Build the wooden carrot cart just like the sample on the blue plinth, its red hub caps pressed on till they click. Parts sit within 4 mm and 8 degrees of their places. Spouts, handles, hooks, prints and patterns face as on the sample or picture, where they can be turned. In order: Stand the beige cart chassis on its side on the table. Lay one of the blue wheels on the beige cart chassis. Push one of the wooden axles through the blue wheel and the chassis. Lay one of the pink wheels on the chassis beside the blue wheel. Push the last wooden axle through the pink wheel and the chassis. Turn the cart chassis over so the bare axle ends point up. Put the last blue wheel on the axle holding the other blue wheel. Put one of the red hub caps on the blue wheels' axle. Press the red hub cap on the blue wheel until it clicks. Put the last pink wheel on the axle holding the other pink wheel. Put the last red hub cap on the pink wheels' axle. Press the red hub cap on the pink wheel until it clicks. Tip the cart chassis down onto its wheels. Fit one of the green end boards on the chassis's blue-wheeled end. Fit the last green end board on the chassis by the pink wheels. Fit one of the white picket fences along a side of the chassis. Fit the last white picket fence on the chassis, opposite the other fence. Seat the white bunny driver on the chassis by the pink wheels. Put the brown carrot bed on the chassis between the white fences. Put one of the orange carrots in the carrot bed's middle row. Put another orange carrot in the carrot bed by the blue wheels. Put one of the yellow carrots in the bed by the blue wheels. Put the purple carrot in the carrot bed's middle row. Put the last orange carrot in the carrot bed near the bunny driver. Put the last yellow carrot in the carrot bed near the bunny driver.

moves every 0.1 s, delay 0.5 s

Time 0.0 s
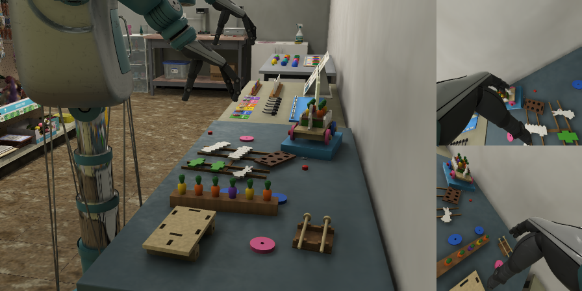C519 R495553506500600500599500511096t515488623i521606624m504606625e422468464 L512529598500600500401500489096t515512623i521394624m504394625e469491665

hold
R500502500 L500502500
R500506500e498510499 L500506500e500515498
R500512500e497518498 L500512500e500527497
R500518500e498523499 L500518500e500534496
R501522500e499525499 L501522500e500536496
R500527500e500529498 L500528500e500539496
R500526500e500528499 L500527500e500536497
R500525500e501525499 L500524500e500533497
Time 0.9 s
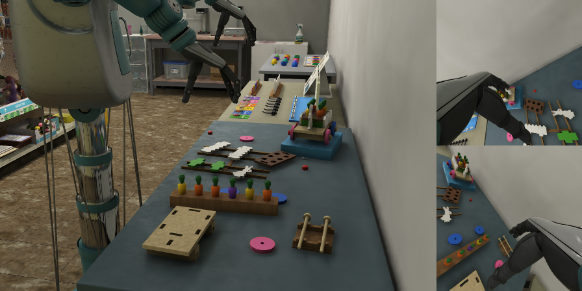C519 R495555506500600500599500511096t515488623i521606624m504606625e421470463 L512531598500600500401500489096t515512623i521394624m504394625e468494665

R500521500e501521500 L500521500e501529497
R500520500e501519500 L500521500e501528497
R500519500e501518500 L500520500e501527497
R500519500e501518500 L500519500e501526497
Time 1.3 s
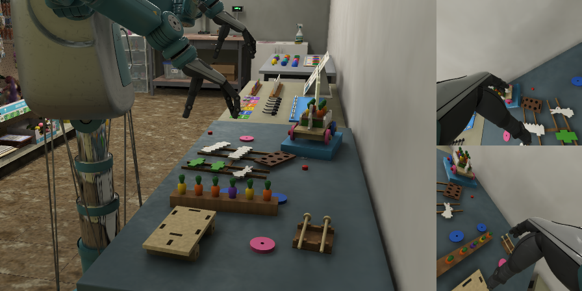C519 R495566506500600500599500511096t515488623i521606624m504606625e421484462 L512542598500600500401500489096t515512623i521394624m504394625e468513663

R500518500e501517501 L500518500e502525498
R500521500e501520501 L500521500e502528497
R500523500e502521501 L500523500e502530497
R500523500e502521500 L500523499e501531496
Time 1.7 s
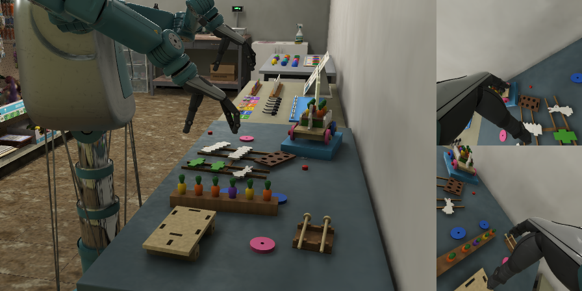C519 R495575506500600500599500511096t515488623i521606624m504606625e421492462 L512551598500600500401500489096t515512623i521394624m504394625e469525662

R500520500e502517501 L500520500e501528496
R500519500e502517501 L500519500e501527497
R500519500e501517501 L500519500e502527497
R500520500e501518501 L500520500e502529496
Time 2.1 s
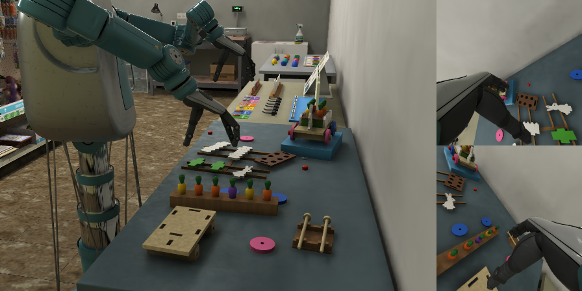C519 R495584506500600500599500511096t515488623i521606624m504606625e422500463 L513560598500600500401500489096t515512623i521394624m504394625e469537661

R500519500e501517501 L500519500e502531494
R500516500e500514502 L500516500e502530493
R499511500e499509502 L500511500e501524493
Re499504501 Le499514494
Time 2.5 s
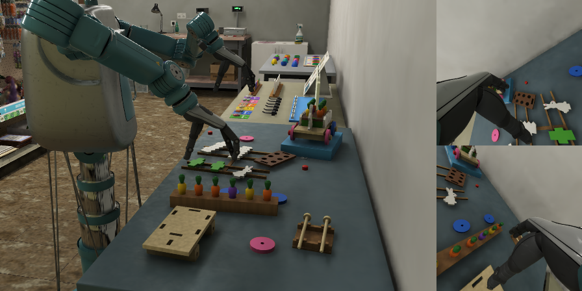C519 R495591506500600500599500511096t515488623i521606624m504606625e422506463 L512567598500600500401500489096t515512623i521394624m504394625e470546660

L499500500
L499500500
hold
hold
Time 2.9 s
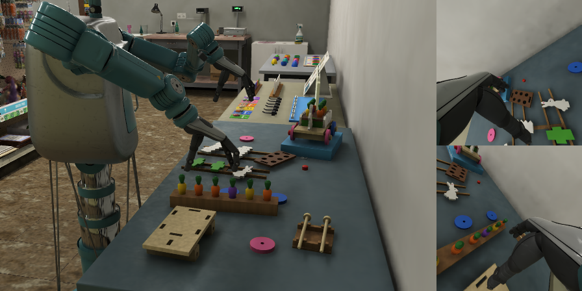C519 R495599506500600500599500511096t515488623i521606624m504606625e422513463 L513575598500600500401500489096t515512623i521394624m504394625e470558658

hold
hold
Ri501500500
Ri502500500m501500500
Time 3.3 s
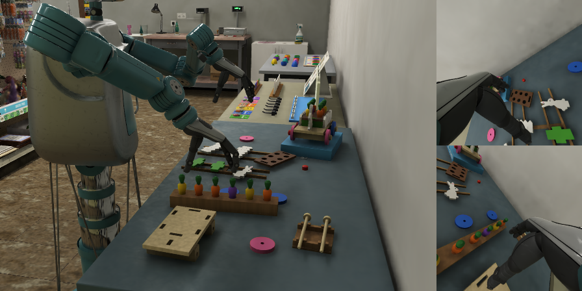C519 R495599506500600500599500511096t515488623i521606624m504606625e422514464 L512575598500600500401500489096t515512623i521394624m504394625e470562657

Rm502500500
Rm502500500
Ri501500500
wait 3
R501504494500502505500t500504501i500492501m500495500
R502508487501504511500t500510501i500487501m500489500
R503512479502507516500t500511501i500487500m500488500
R504514474502508520500t500513500i500489500m500488500
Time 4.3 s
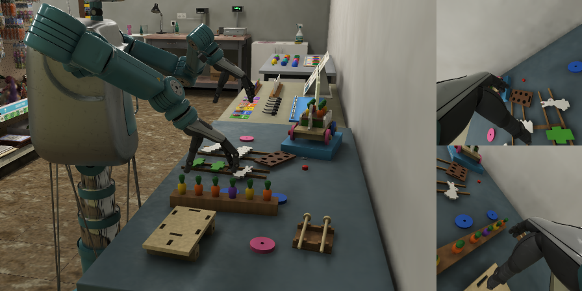C519 R495599506500600500599500511096t515488623i524605624m506606625e422514464 L512575598500600500401500489096t515512623i521394624m504394625e470562657

R504516473502509522500t500512500i500488500m500488500
R504517473503509522500t500512500i500488500m500488500
R502517472503509522500t500512500i500488500m500488500e503579497
R501517472502508522500t500511500i500488500m500488500e509588507
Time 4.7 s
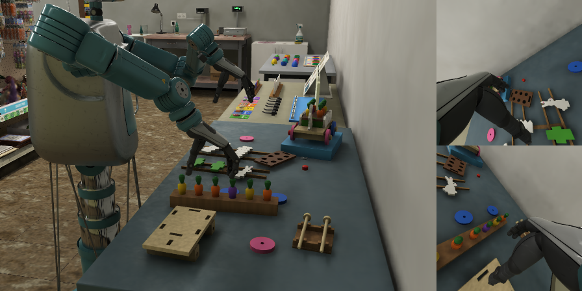C519 R495601502490599501599510507086t515495624i524594626m506598625e424514464 L512575598500600500401500489096t515512623i521394624m504394625e470562657

R501518473502508522500t500510500i500495500m500488500
R502518474501508522500t500509500i500495500m500495500
R503518473501508522500t500503500m500496500
R503517473501508522500t500503500
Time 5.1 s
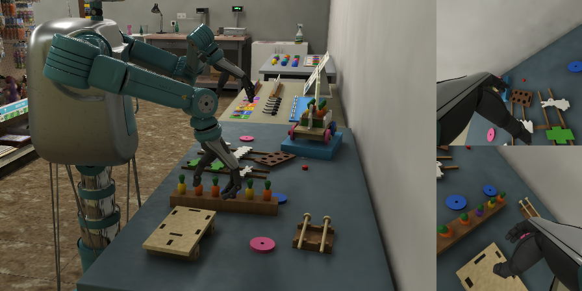C519 R496608491460591507591541495056t515510624i524579625m506583625e429526462 L512575598500600500401500489096t515512623i521394624m504394625e470562657

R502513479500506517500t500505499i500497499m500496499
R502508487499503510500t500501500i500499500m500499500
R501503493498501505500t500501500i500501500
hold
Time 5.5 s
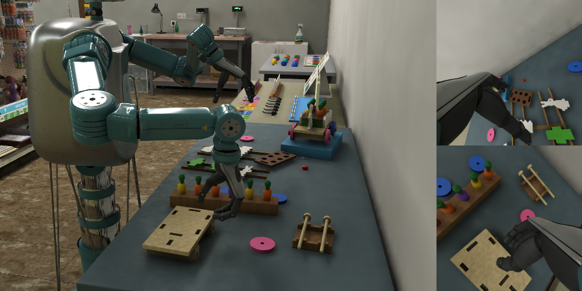C519 R495615479432571519570571487033t515523625i524570625m506571625e440559470 L512575598500600500401500489096t515512623i521394624m504394625e470562657

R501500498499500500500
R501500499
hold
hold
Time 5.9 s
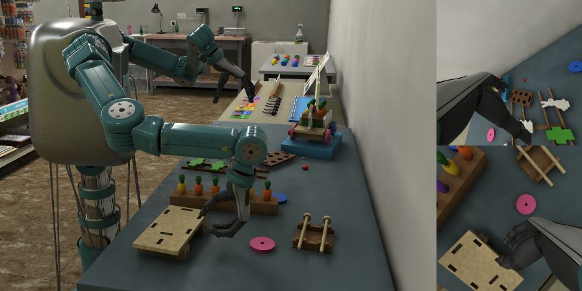C519 R496619473422557525555582484028t515525624i524568625m506568625e449563476 L512575598500600500401500489096t515512623i521394624m504394625e470562657

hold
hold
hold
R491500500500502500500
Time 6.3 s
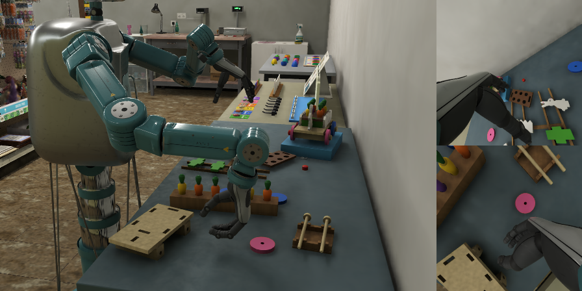C519 R496619473421557524555582484029t515525624i524569625m506569625e451563477 L512575598500600500401500489096t515512623i521394624m504394625e470562657

R480500500500504500500
R468500500500505500500
R461499500500507500500
R459498501500508500500e459466475
R461498501500507500500
R471499501501505500500
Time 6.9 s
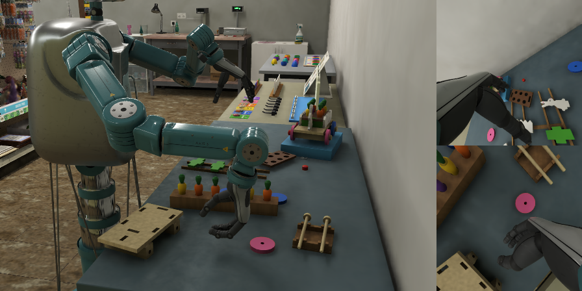C519 R493619473422557525554582482029t515525624i524569625m506569625e446562474 L513575598500600500401500489096t515512623i521394624m504394625e470562657

R482499502501504500500
R492500501
hold
hold
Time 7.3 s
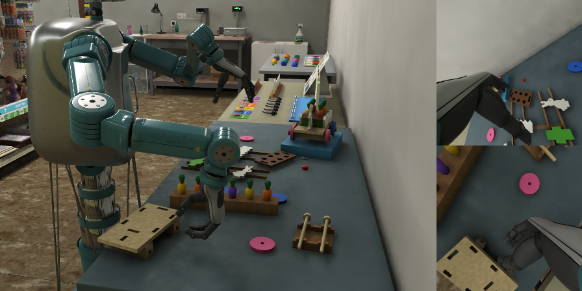C519 R477619473425558532553582477029t515525624i524569625m506569625e430549464 L512575598500600500401500489096t515512623i521394624m504394625e470562657

hold
hold
hold
hold
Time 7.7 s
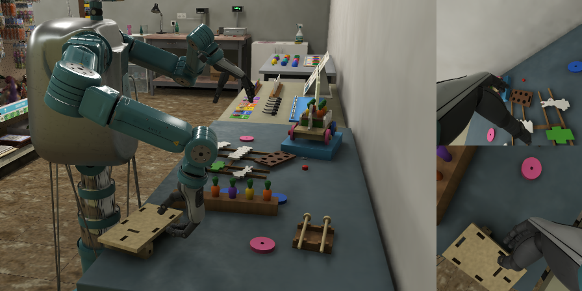C519 R471618474426557536552582475029t515525624i524569625m506569625e428540462 L512575598500600500401500489096t515512623i521394624m504394625e470562657

R498505501
R497511501
R495517502
R494519503
R492516504
R490510505
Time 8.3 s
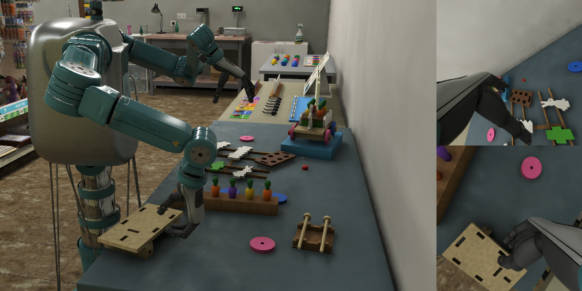C519 R471619474426557536552582475029t515525624i524569625m506569625e428540462 L512575598500600500401500489096t515512623i521394624m504394625e470562657

R489504506
R488501506
R488500506
R489499505t500503500i500498500m500497500
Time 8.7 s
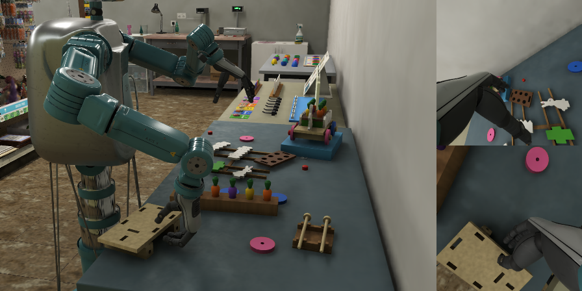C519 R468626475426557536552582475029t515525624i524569625m506569625e427544463 L512575598500600500401500489096t515512623i521394624m504394625e470562657

R492495503i500499500m500498500
R496491502t501512497i499495499m500494498
R497487502t500501500i500498500m500498500
R496484502t500501500i500499500m500499500
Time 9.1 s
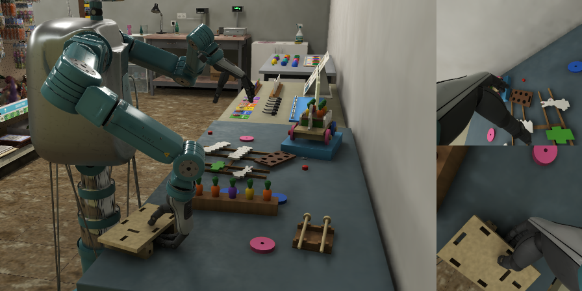C519 R464627477426557536552582475029t515525624i524569625m506569625e428538462 L512575598500600500401500489096t515512623i521394624m504394625e470562657

R494483503t500509498i500495499m500495498
R492483504t502522492i499489497m500488495
R491484505t503525489i498487496m499486494
R490486505t502513494i499493497m499492496
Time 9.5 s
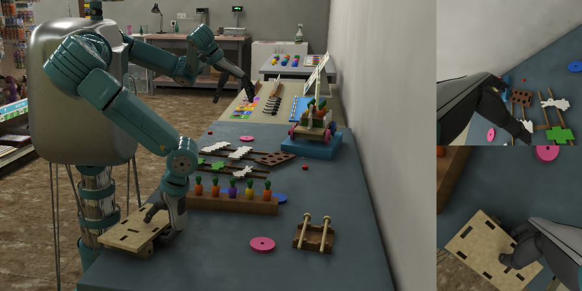C519 R461624478426557536552582475018t516533623i523566625m506565625e431526463 L512575598500600500401500489096t515512623i521394624m504394625e470562657

R492489504t501507498i499495499m500493498
R495493502t500504499i500496499m500495499
R498497501t500504499i500497500m500497500
R499499501500500501500t500502499i500499500m500499500
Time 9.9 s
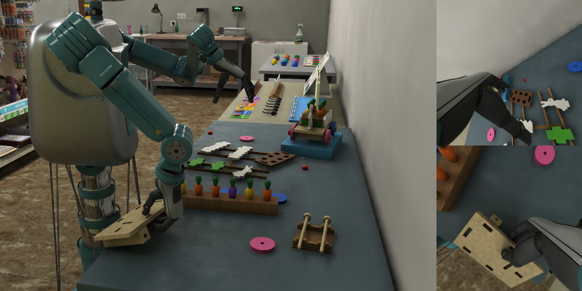C519 R457617480426558536552582475005t516541621i523561624m506561624e431515465 L512575598500600500401500489096t515512623i521394624m504394625e470562657

Rt499499500i500502500m501500500
Rt500501499i500501500m500499499
R500500500t501511496i499495499m500494498
Rt502522490i499488496m499488495
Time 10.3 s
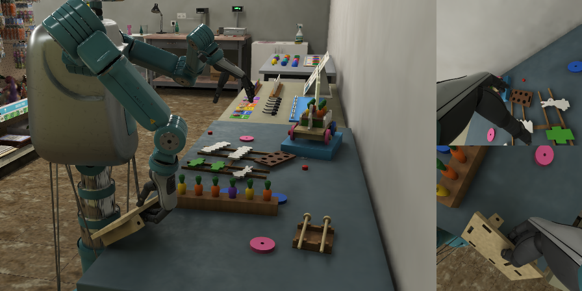C519 R455614481426558536552582475006t516539622i523561624m506560624e431511466 L512575598500600500401500489096t515512623i521394624m504394625e470562657

hold
Rt502521490i498487496m499486494
Rt502521490
Rt502522490
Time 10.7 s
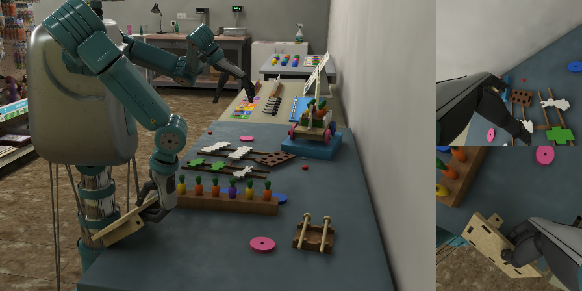C519 R455614481426557536551582475008t516539622i523562624m506561624e431511466 L512575598500600500401500489096t515512623i521394624m504394625e470562657

hold
hold
hold
R500485500
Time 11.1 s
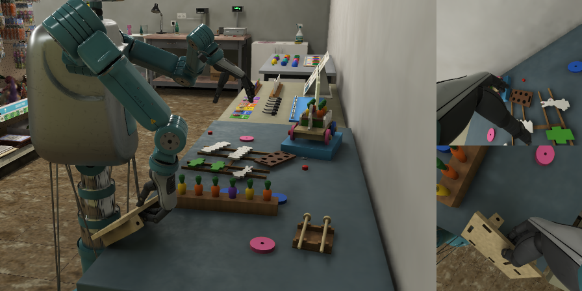C519 R455614481426557536551582475004t516541622i523560625m507560624e431511466 L512575598500600500401500489096t515512623i521394624m504394625e470562657

R500473500
R500477500
hold
hold
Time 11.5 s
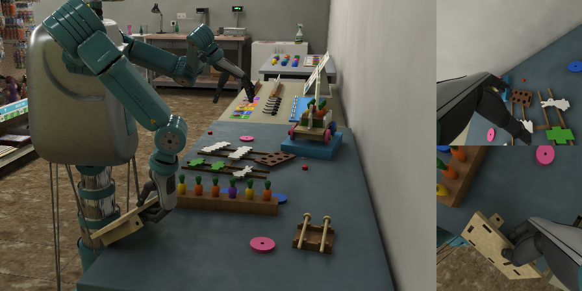C519 R455614481426557536551582475004t516541622i523560625m507560625e431511466 L512575598500600500401500489096t515512623i521394624m504394625e470562657

hold
hold
B500499498
B501495490
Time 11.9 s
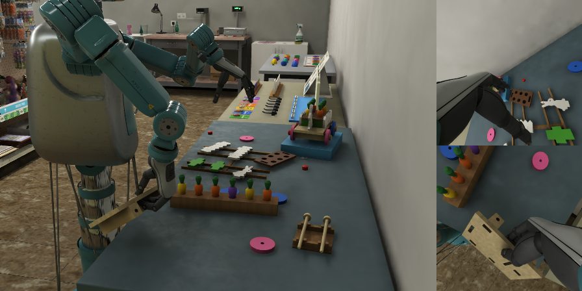C519 R455606481426557536552582475004t516541622i523560625m507560624e430505468 L512575598500600500401500489096t515512623i521394624m504394625e470562657

B502490479
B504485468
B505480459
B505475450
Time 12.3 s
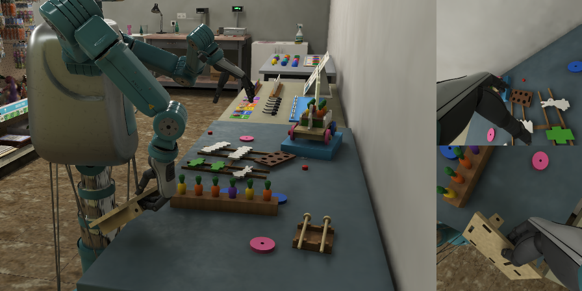C519 R454606481426557536551582475004t516541622i523560625m507560625e429505468 L512575597500600500401500489096t515512623i521394624m504394625e470562656

B505472441
B506469434
B506466429
B506464426
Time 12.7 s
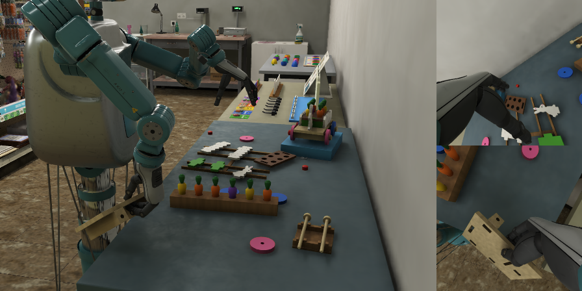C519 R448606472429557541549582471004t516541622i523560625m507560625e423505462 L514575584500600500400500496096t515512623i521394624m504394625e475562648

B507462423
B507462422
B506463423
B506464425
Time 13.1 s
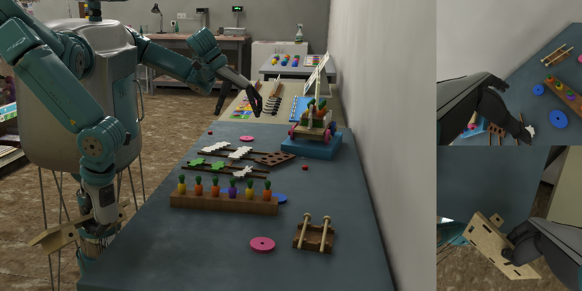C519 R424606449440557555542582461004t516541622i523560625m507560625e396505443 L513575544500600500402500518096t515512623i521394624m504394625e489562613

B506466429
B506468434
R501499500 B506471440
B505475448
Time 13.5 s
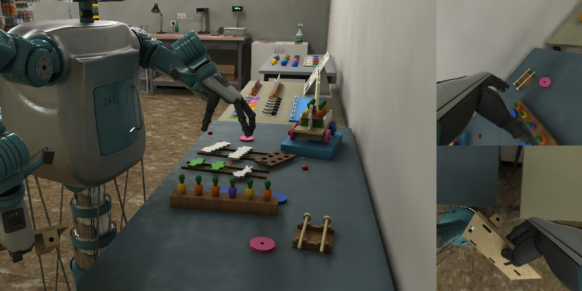C519 R397607431452557567533582454004t516541622i523560625m507560624e373505433 L503575506500600500407500538096t515512623i521394624m504394625e494562583

B504480457
B503485467
B503489477
B502494488
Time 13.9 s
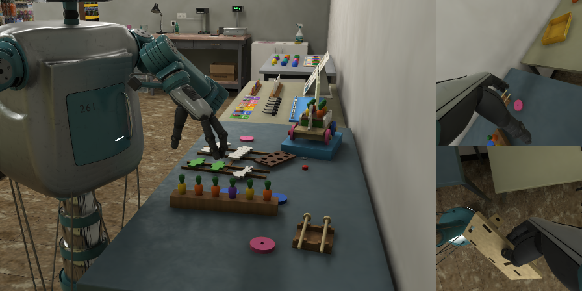C519 R363607419469557576522582447004t516541622i523560625m507560624e335505426 L483575467500600500419500558096t515512623i521394624m504394625e492562539

hold
hold
hold
hold
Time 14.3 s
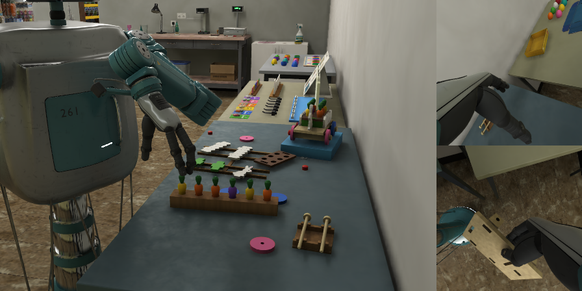C519 R347607416477557579516582445004t516541622i523560625m507560624e322505426 L472575452500600500425500566096t515512623i521394624m504394625e488562524

hold
hold
hold
hold
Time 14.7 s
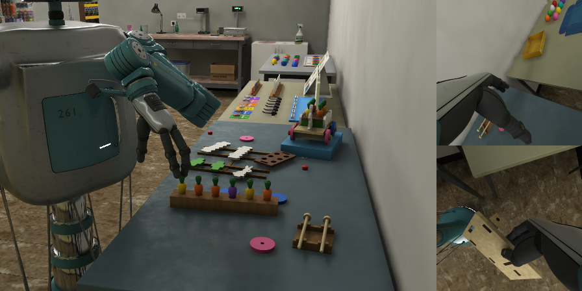C519 R346606416478557579515582445004t516541622i523560625m507560624e319505427 L471575451500600500426500567096t515512623i521394624m504394625e487562521

Rt502521490i499487495m499486493e492506503
Re485513505
Re484515506
Re485515506
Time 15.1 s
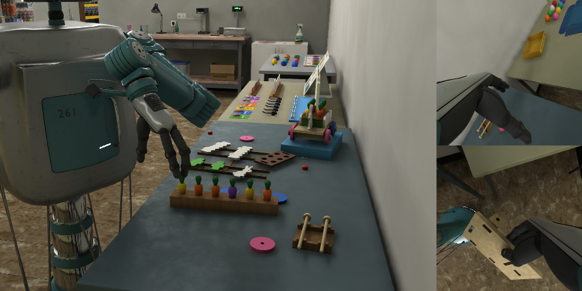C519 R346606416478557579515582445004t516541622i523560625m507560624e319505426 L471575450500600500426500567096t515512623i521394624m504394625e487562521

Re486515506
Re488515505
Re490513505
Re490515505
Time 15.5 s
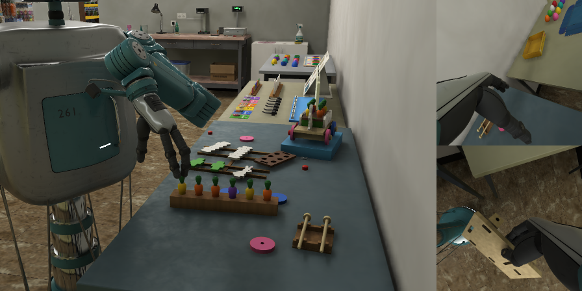C519 R346606416478557579515582445004t516541622i524560625m507560624e314509428 L471575450500600500426500567096t515512623i521394624m504394625e487562521

Re492513504
Re493511504
Re493512504
R503499500500499500500 L502500502
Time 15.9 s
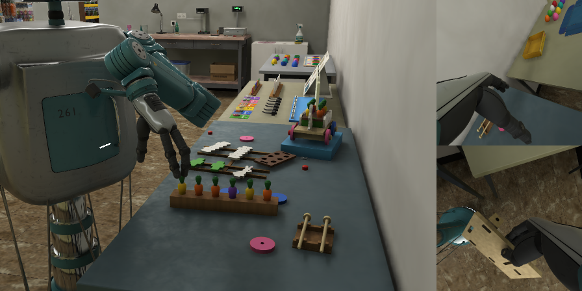C519 R345606416478557579515582445004t516541622i524560625m507560624e309515430 L471575450500600500426500567096t515512623i521394624m504394625e487562521

R514497502499496498500e499510499 L508503509500502500500e512499511
R527495505499493496500 L516506519500504500500e525497523
R541492506498490494500 L526508528500506500500e536492536
R550490508497487493500 L531509535500507500500e540489547
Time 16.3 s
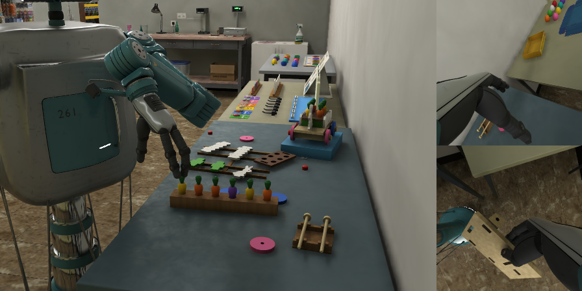C519 R346607416478557579515582445004t516541622i524560625m507560624e306520432 L471575450500600500426500567096t515512623i521394624m504394625e487562521

R554490508497486492500 L533510538500507501500e535495553
R554490509497486491500 L533510538500507501500e526502554
R554491511497486491500 L533511538501508500500e519505555
R553492513497485491500 L533511538500508500500e515503557
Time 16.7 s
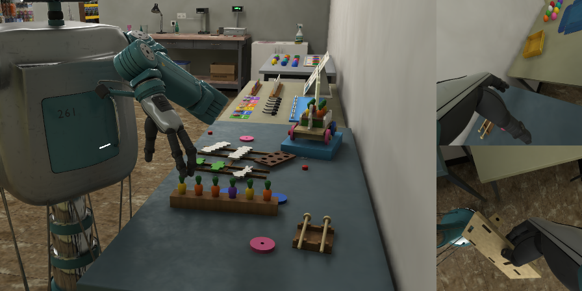C519 R355605418474560576525580445004t516541622i524560625m507560624e307525430 L477577457500600500429500571096t515512623i521394624m504394625e496560530

R552495517497484490500 L533511538500507500500
R551496521496484490500 L533510537500507500500
R550497524496484490500 L532510537500507500500e501500556
R549498525496483490500 L532511538500508500500
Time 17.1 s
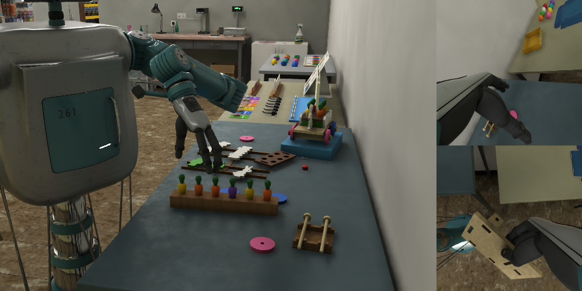C519 R378601421467567566545573449004t516541622i524560625m507560624e315535423 L491582473500600500438500578096t515512623i521394624m504394625e508560553

R549499525497483489500 L533511538501508500500
R549499525497483489500 L534510538501507500500
R548499524496483490500 L533510537500507501500
R548498524496483490500e546515497 L531510535500507500500
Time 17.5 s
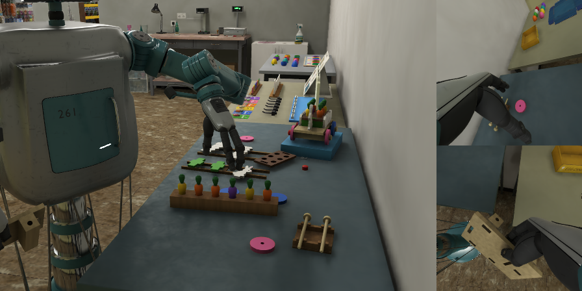C519 R399600429462575554566563458004t516541622i524560625m507559624e328547416 L504586489500600499446501584096t515512623i521394624m504394625e511560577

R549498525496483489500e546512499 L523507526500505500500
R549499525496483489500 L513504515500503500500
R548499524496483489500 L506502506
R548499524496483489500 L502501502
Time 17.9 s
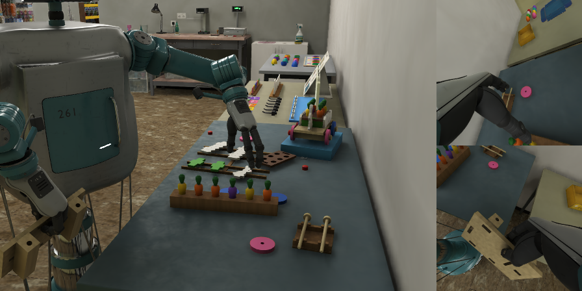C519 R417600438462583542581551472004t516541622i524560625m507559624e342555413 L516590504500600500455500589096t515512623i521394624m504394625e509557594

R547499525496484490500
R547498525497484490500
R548498524497483489500
R548499524496483489500
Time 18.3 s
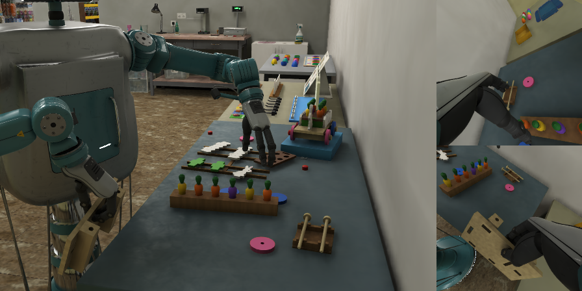C519 R441600450467591526593535495004t516541622i524560625m507559624e367562414 L525593513500600500461500592096t515512623i521394624m504394625e505551607

R547499525496483489500
R547498524496483489500
R547499524496483489500e536493520
R547500524496483489500e535489521
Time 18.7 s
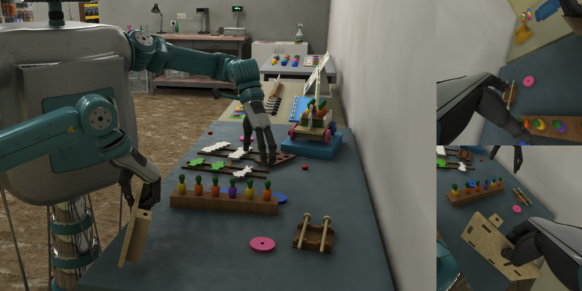C519 R461600460476596514596522517004t516541622i524560625m507559624e385564419 L525593513500600500461500592096t515512623i521394624m504394625e505551607

R543503527496484489500e532493523
R533508530497485490500
R508518531498490493500
R486525528
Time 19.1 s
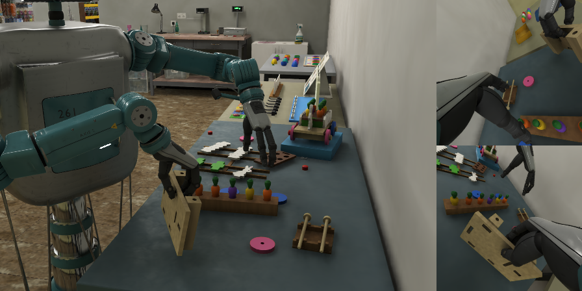C519 R482600470489599504591509540004t516541622i524560625m507559624e402563428 L525593513500600500461500592096t515512623i521394624m504394625e505551607

R483522518
R492514508
R498508502
R499505500
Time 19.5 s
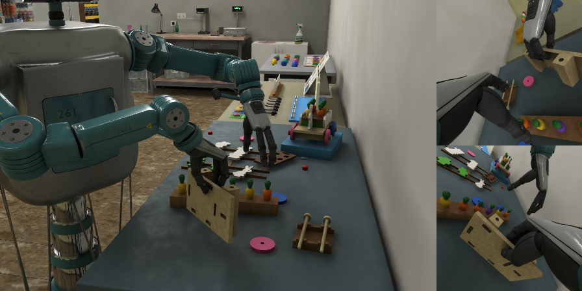C519 R495603480500600498582501557004t516541622i524560625m507559624e411562436 L525593513500600500461500592096t515512623i521394624m504394625e505551607

hold
hold
hold
hold
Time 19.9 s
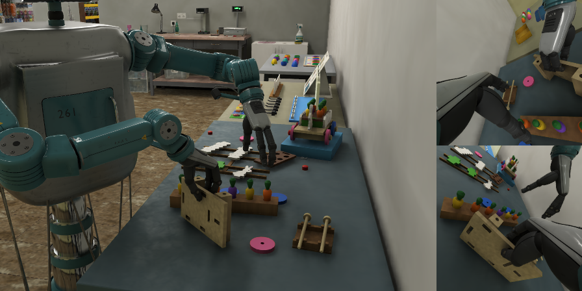C519 R490611487502600498582500558004t516541622i524560625m507559625e409568438 L525593513500600500461500592096t515512623i521394624m504394625e505551607

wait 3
R499500499
R497501499
hold
R499500500
hold
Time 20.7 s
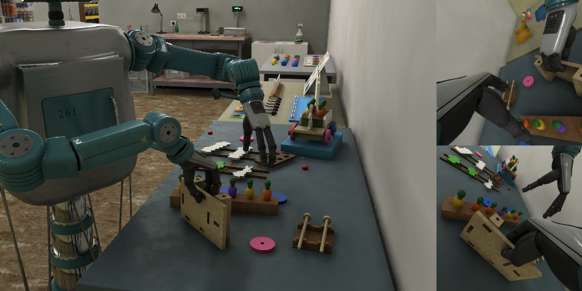C519 R490611487502600498582500558004t516541622i524560625m507559624e408569438 L525593513500600500461500592096t515512623i521394624m504394625e505551607

Rt502521490m498485492
hold
hold
hold
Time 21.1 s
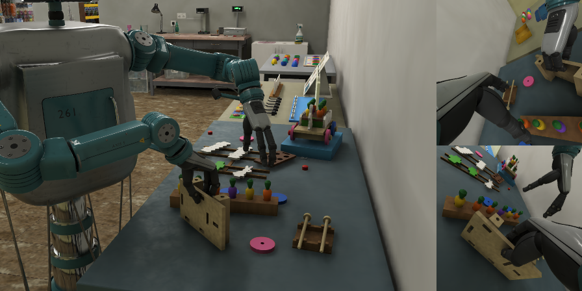C519 R489612487502600498582500558004t516541622i524560625m507559624e408569437 L525593513500600500461500592096t515512623i521394624m504394625e505551607

R500501500t501511496i499494498m500493497
Rt500501500i500499500m501500500
Rt500499500i500501500m500501500
Rt500499500i500502500m500502500
Rt500499500i500502500m500502500
